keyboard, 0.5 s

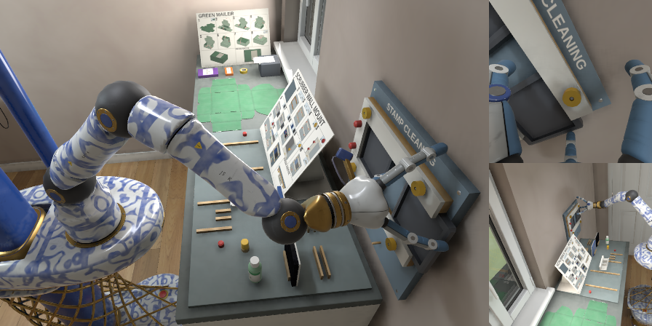R 291 408 366, 97 0 24, 21 -50 -84, 142, tips 0 -91 141, 79 45 141, -84 49 137. Base. Camera 801, -3 67 74, 100 4 0

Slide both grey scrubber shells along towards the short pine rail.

> a5 w45 q1 middle 1 -2 1
